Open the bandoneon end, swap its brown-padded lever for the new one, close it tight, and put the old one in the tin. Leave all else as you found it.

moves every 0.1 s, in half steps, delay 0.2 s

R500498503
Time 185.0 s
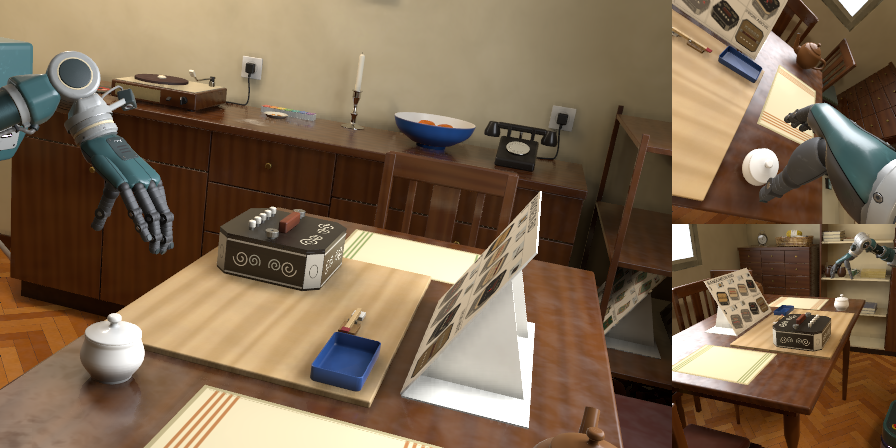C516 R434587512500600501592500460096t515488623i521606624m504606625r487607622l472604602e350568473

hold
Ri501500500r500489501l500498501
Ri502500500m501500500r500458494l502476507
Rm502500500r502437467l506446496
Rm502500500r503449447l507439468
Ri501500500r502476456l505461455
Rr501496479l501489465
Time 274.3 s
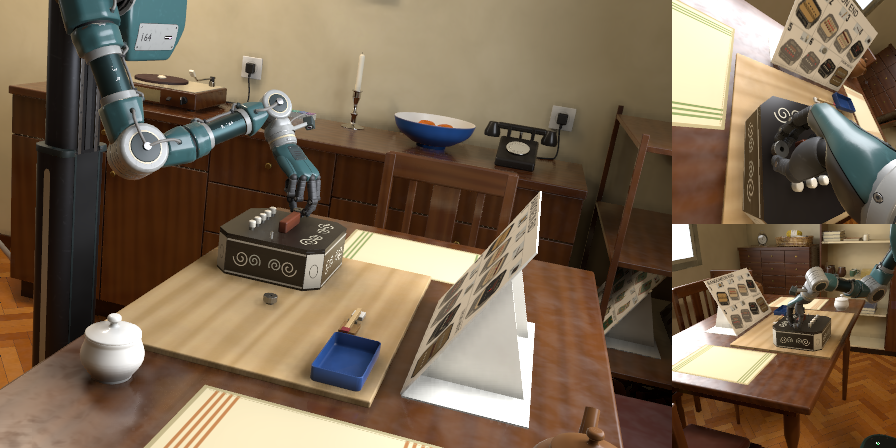C516 R491609650500600500572500430017t515530624i524562626m506563625r490540564l479540557e410582615

R500498500498404501500t501514496i498492497m500494498r500500497l501501498e483468399
R501500502500388500500t500515495i498490497l501501498
R500500503501380502500t500517495r500501497l500501498
R500498503501380502500l500500498
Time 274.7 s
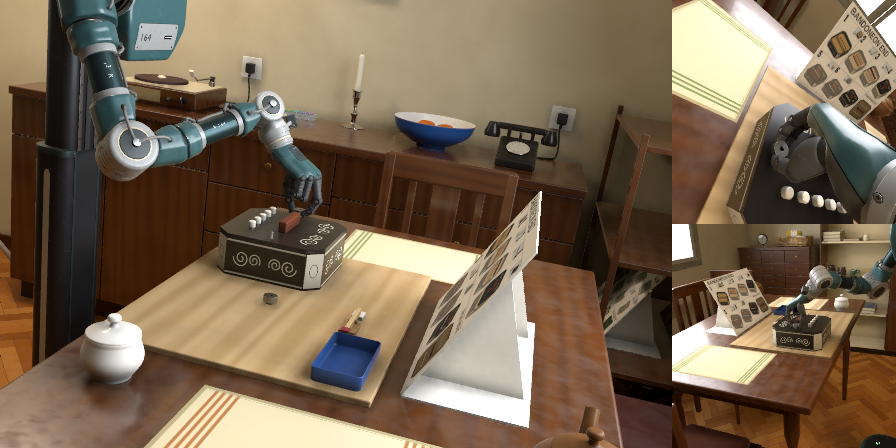C516 R491609650500600499595500469017t516530624i524562626m506563625r490540560l479540554e407578602

R501498504503390500500m500493497l500501498
R501498504503400500500
R501498504503402500500r500501499l500501499
R501500504501402502500
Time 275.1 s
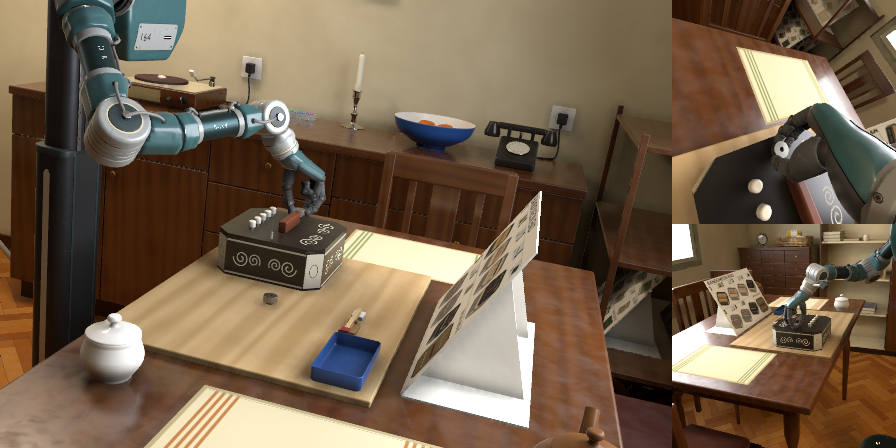C516 R491609650500600499586501551017t515530624i524562626m506562625r490541557l479541552e409565583

R500500506500402500500e559458508
R500498506500398500500m499494498r499501499
R500498506501392502500
R500500506501384502500
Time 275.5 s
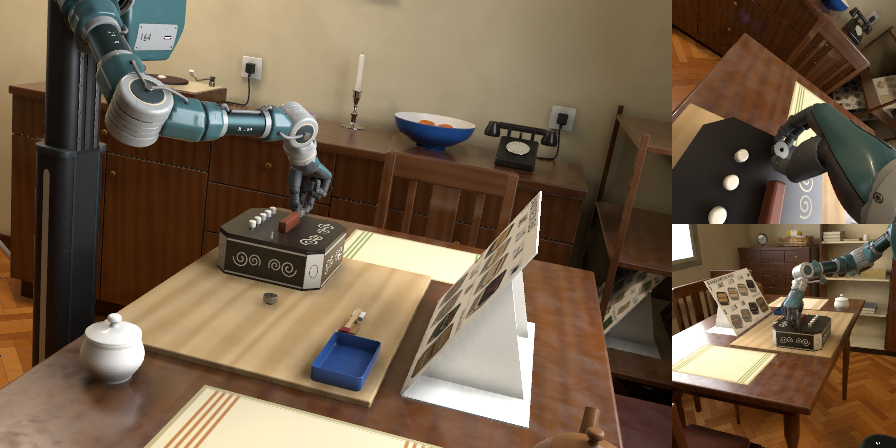C516 R491609650500600499531501595017t515530624i524561625m506562624r490542556l478542551e419554580

R498500507501380502500e587462578
R498498507500378503500
R498498507498378501500
R496498508498378501500
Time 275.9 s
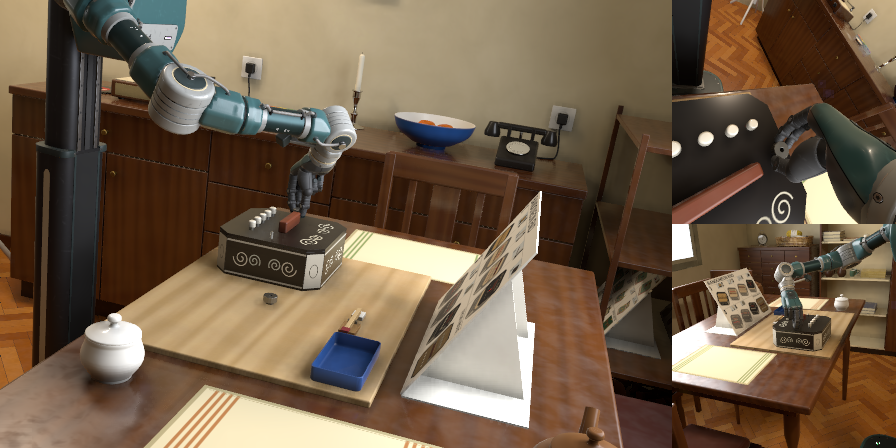C516 R491609650501600500451501587017t516530624i524561625m505561624r490542556l478542551e436548593

R495498507498380501500t499514496i499493498m501496499r500501500e548466585
R495498507500394503500t499506498i500497499m500499499e534470565
R495498507500412503500t499500500i500501500m500501500r500499500e522478544
R497498505498446501500t500499500m499501500r500499500
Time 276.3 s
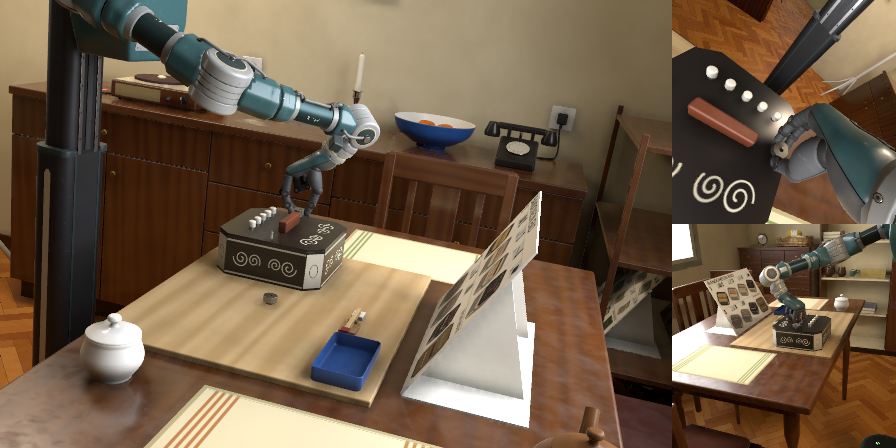C516 R491609650501600500402501517017t516529624i524561626m506561625r490542556l478542551e448541610

R497498505t499499500i499502500m500502500
R495498504500496500500t499498500i499502500m500503500
R497500503500502500500t499496500i500506500m500505500r500500501l500500501
R500500503500530500500i500506500m500505501r500500503l500498504
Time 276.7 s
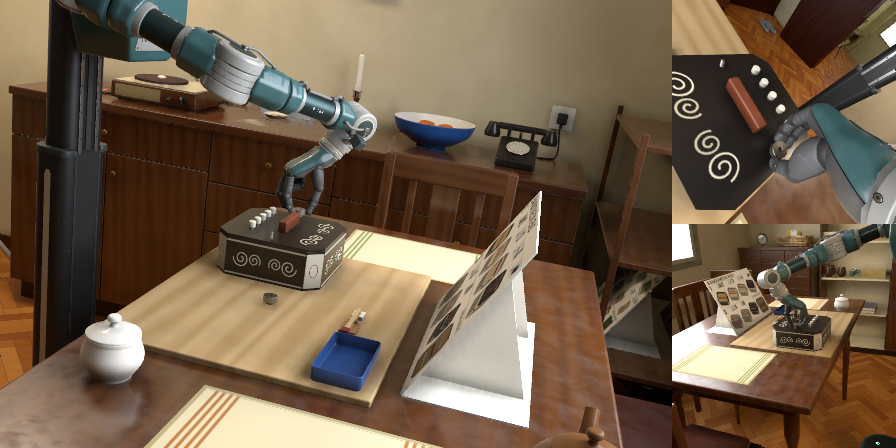C516 R490609651500600500403500476021t517527625i524564626m505563625r490542556l478542551e451538616

R500498503500562500500t499498500i500504500m501504501r500499503l500499503
R500498500500590500500t499500500r500499506l501498505
R500496500500608497500l500500503e467522436
R498496501500618497500l500500503
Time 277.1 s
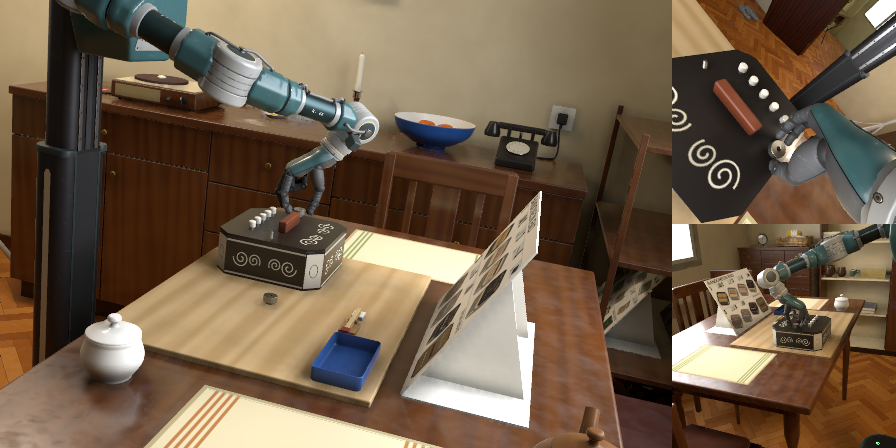C516 R490608651500600500400500498030t516524625i524570626m506568625r490541559l478540554e450540614

R500494500502620499500r500500502l500500502
R500494500502622499500r500500502e430530408
R500492500502620499500r500500502
R498494501502616499500r500500502l501500501
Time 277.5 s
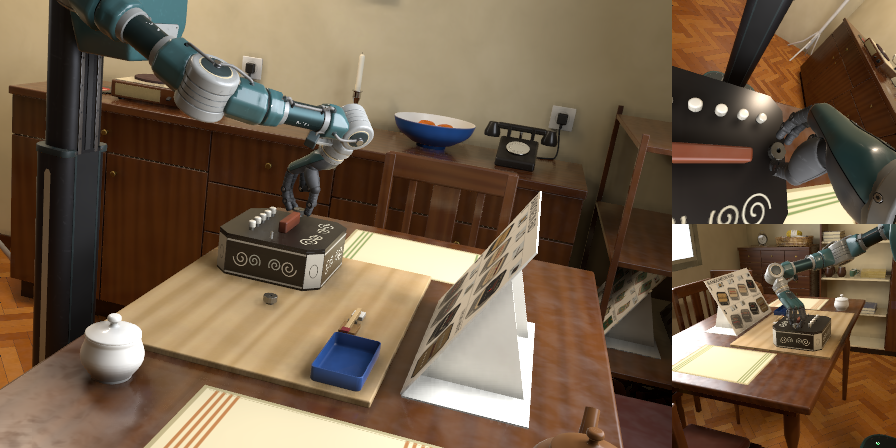C516 R491608651500600499432501573030t515524625i524570626m506569625r490541563l478540557e440546598

R498496501500612497500e425516433
R498498504502608496500e427524451
R497500505502606496500l500499501e420562486
R498502504500604497500e420588520
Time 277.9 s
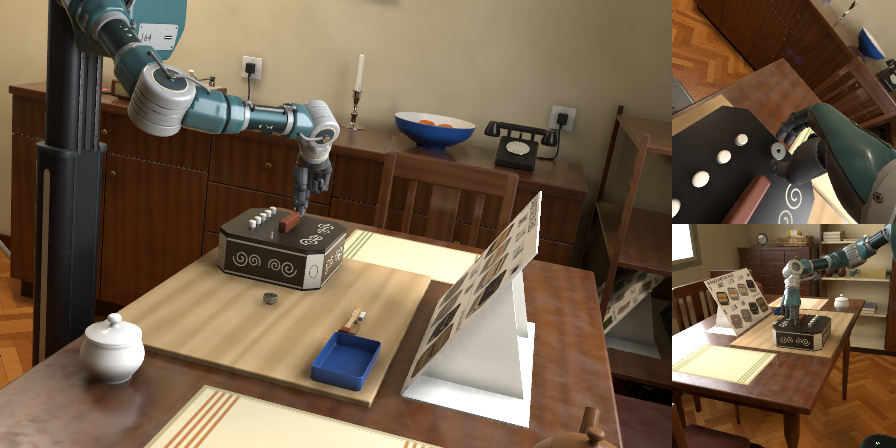C516 R491607650499600499512501599030t515524625i524570626m506569625r490540566l479540559e424550581

R498502501500602497500
R501502502500602497500
R500504503497608497500
R500506503497616497500t500504500i500496500m500497500
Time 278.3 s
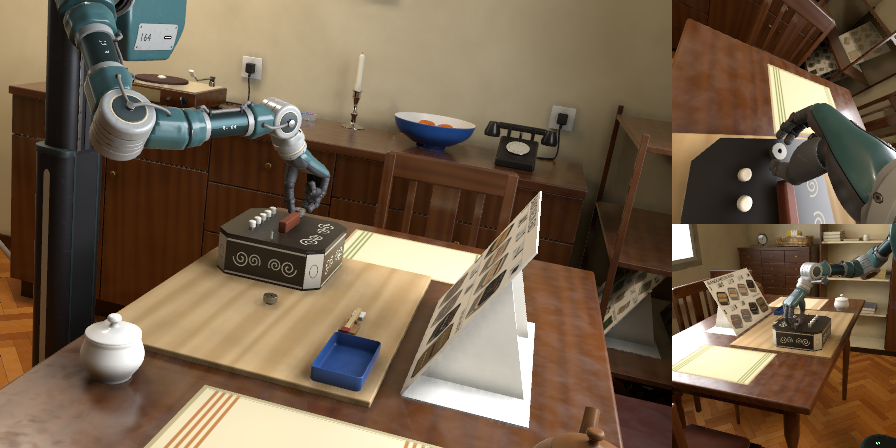C516 R491607650499600500578501563030t515524625i524570626m506569625r490540566l479539560e409564583

R500504503497622497500t500506500i500493500m500495500
R497502503499620498500t500506500m500495500
R497500503497604500500t500505500i500493500m500494500
R497498503496582498500t500500499i500498500m500494500
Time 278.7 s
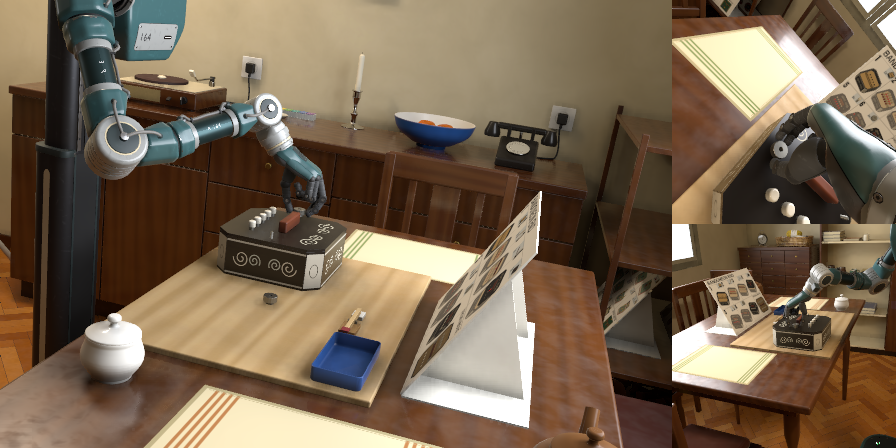C516 R491609650500600501599500484025t515527625i524566626m506566626r490540566l479539560e405578600

R497500503496548498500t501505499i499496499m500497499
R497500503497518500500t502513496i499494497m500495497r500500498l501501498
Rt502520494i498491496m499492495r500500497
R497498503498494501500i498490497l501500497
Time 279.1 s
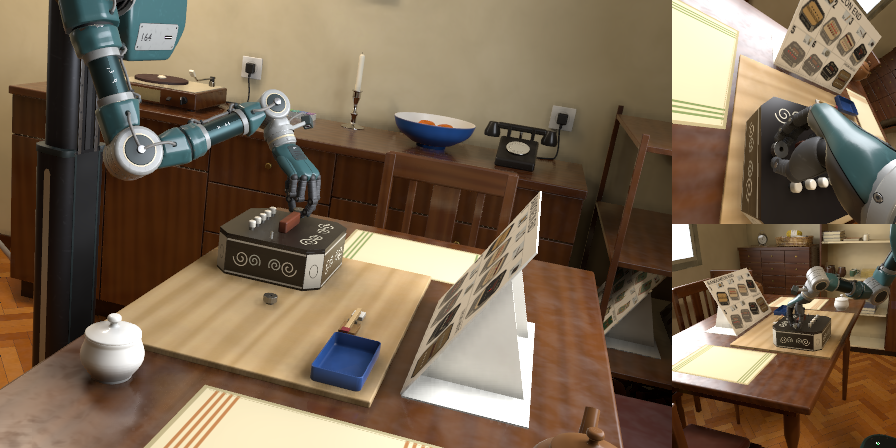C516 R491609650501600501573500431020t514528625i524563626m507563626r490540566l479539560e407583618

R500498503498468501500i498490497m499491496r500500497l501500497e496494461
R501498502500436500500r500500497
R500498500500406500500r500500497l500500498
R500498503500388500500r500500497l500500498e484458388
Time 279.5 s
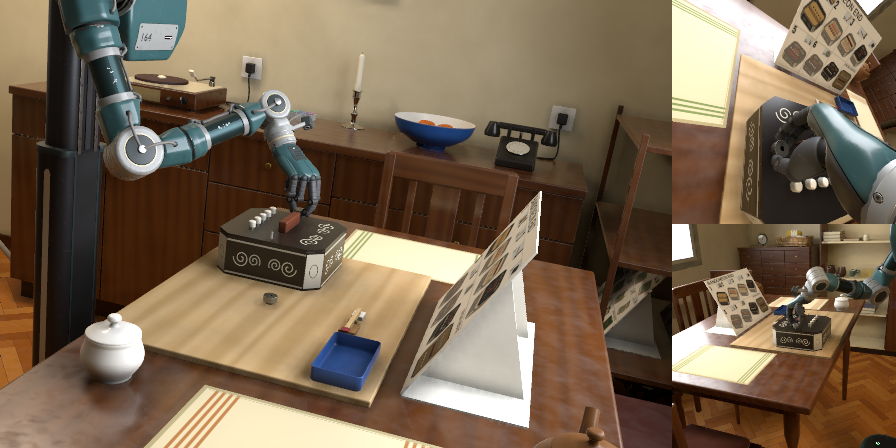C516 R491609650500600500578500438017t515531624i524562626m506563625r490540563l479539557e407583615

R501498504500380500500
R501498504500380500500r500501497l500501498
R501498504501388502500
R501498504501396502500
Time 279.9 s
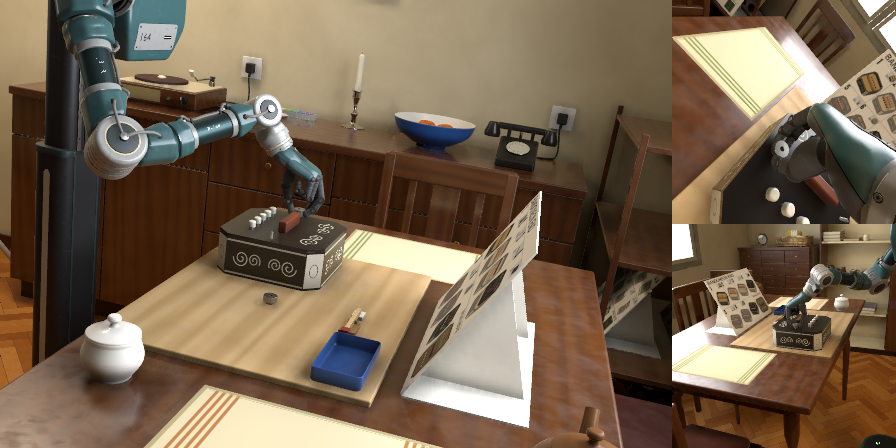C516 R491609650500600499600500510017t515530624i524562625m505563625r490540559l479539554e405575594

R500498506503398500500r500501498l500501498
R500498506503398500500
R500498506501398502500
R500498506501394502500r499501499l500501500
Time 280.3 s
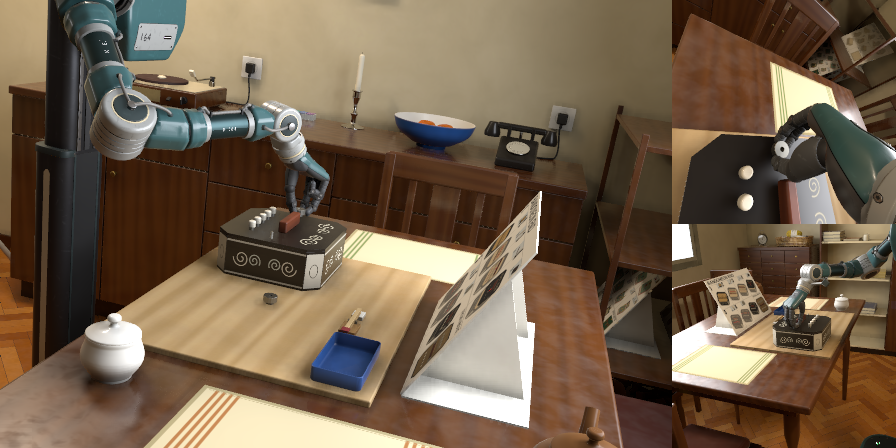C516 R491609650500600499563501578017t515530624i524562625m505562625r490541557l479540552e412561581

R500498506501386502500
R498498507501382502500
R498498507500380500500
R496498508498378501500
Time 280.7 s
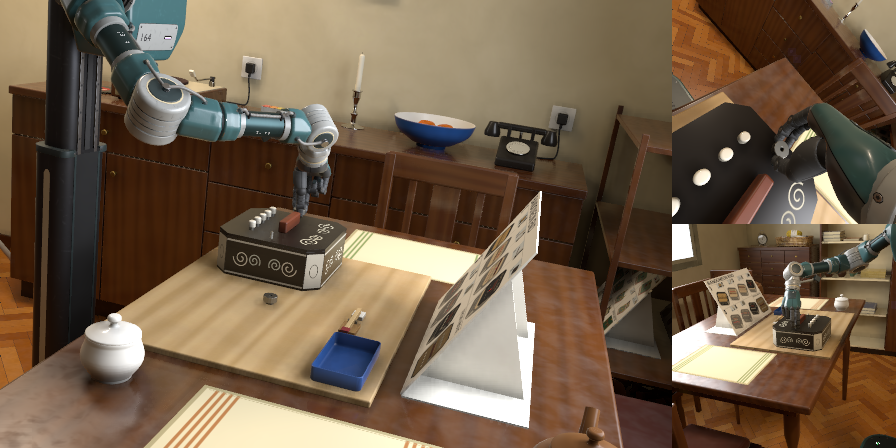C516 R491609650500600499489501599017t515530624i524562625m505562625r490542556l478542551e427554587

R495498507498382501500
R495498507498398501500
R495496507498420501500t500519494m501494498r500501500e544460555
R497494505498454501500e529466531
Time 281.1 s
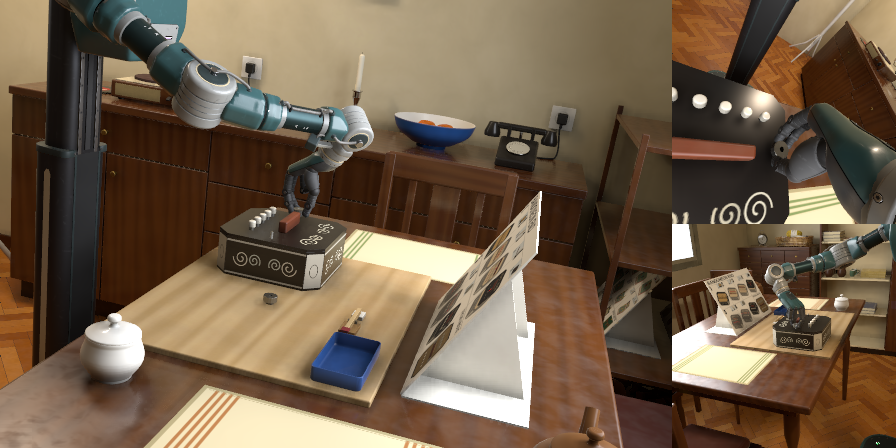C516 R491609651501600500417501555017t515530624i524562625m505561624r490542556l478542551e442547604

R497492505
R497492505498498501500
R497492505
R497492505
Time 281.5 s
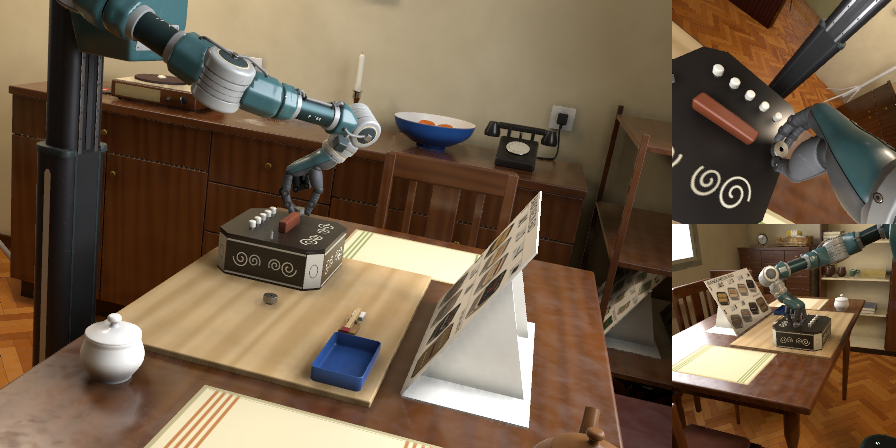C516 R491608651501600501402501521017t514530624i524562625m507562625r490543556l478542551e448541610

hold
hold
R497494505
R497474503500504500500e508478491
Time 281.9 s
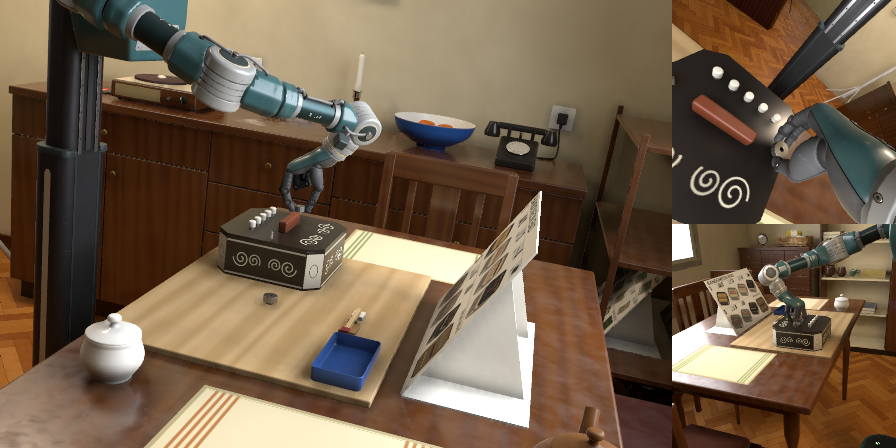C516 R491607651500600500402500521017t514530624i524562625m507562625r490543556l478542551e448541610

R500454494500514500500e504466473
R507452468499542498500e490476448
R510464444500570500500t504515496i498492498e469494426
R513480429500586500500t504513496i498493498m499494497e455504415
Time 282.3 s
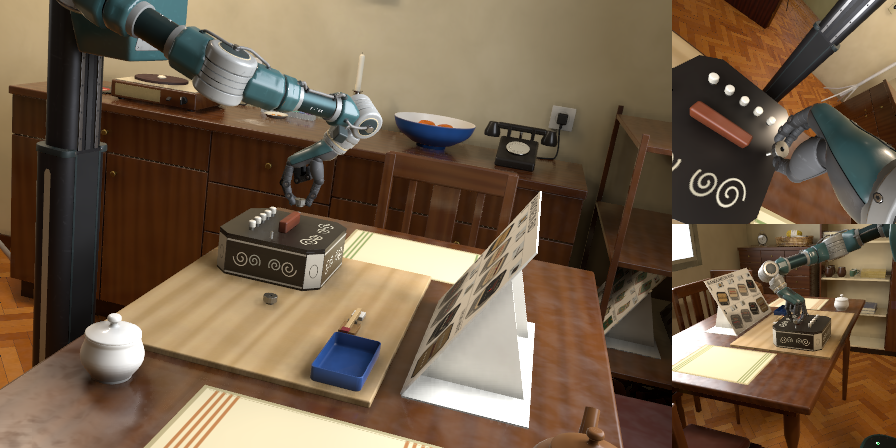C516 R491602650500600500403500525017t512530624i524562625m507563625r490543556l478542551e449537607

R513492429500592500500t504512497
R514498430500592500500t503515496i498491497m500493497
R514498430500590500500t503517495
R514500430500590500500t503519494i498490496m500492497
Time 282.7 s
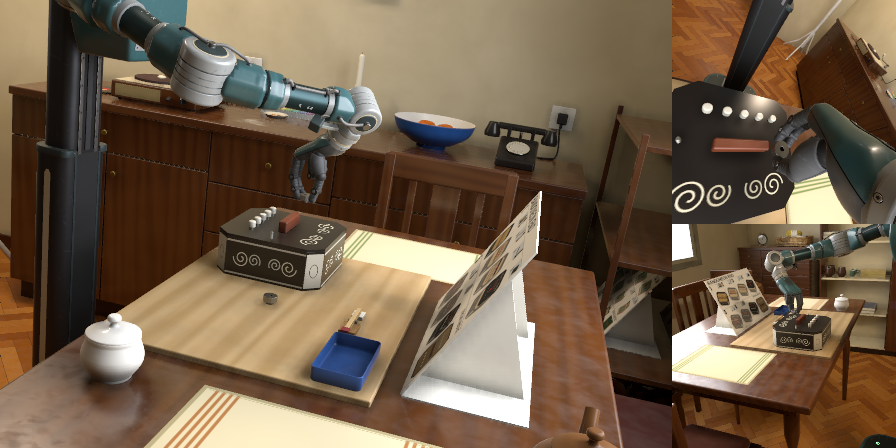C516 R494597637500600500433500575017t514530624i524562626m506562625r490543556l478542551e440537589

R514500430499592498500
R514498430499592498500
R513498432500590497500i498490497
R514498433500590497500e433494455
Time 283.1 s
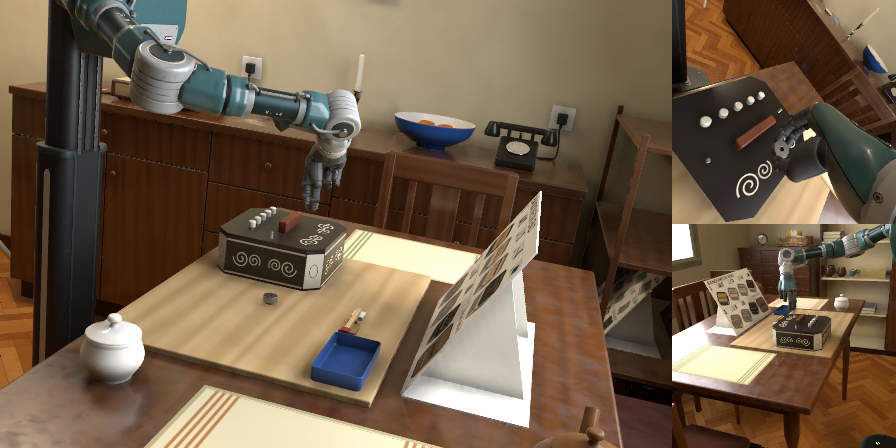C516 R497597621500600500495500600017t514530624i524562625m506562625r490543556l478542551e425539575

R514500433499590498500e441488461
R516498432499590498500e449486467
R516500432502592499500e457486474
R516500432500592497500
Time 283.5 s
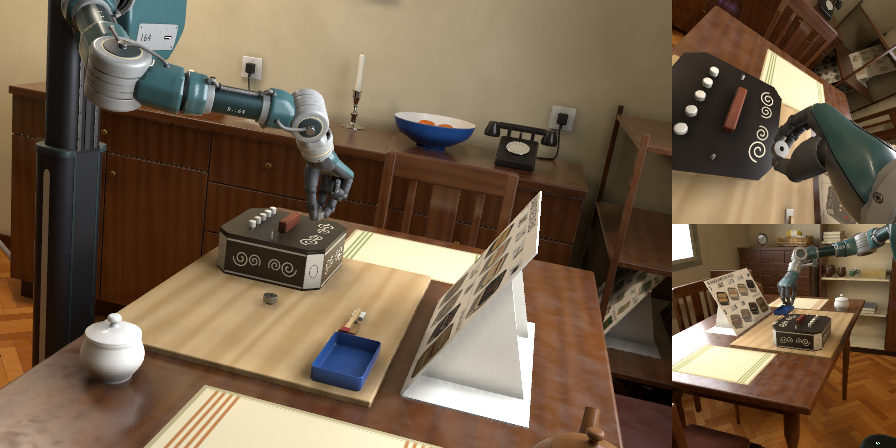C516 R501597606500600500559500581017t514531624i524562625m506562625r490543556l478542551e410538564

R514506433499590498500
R514526439499584498500
R513552444499576498500
R511584457498560501500
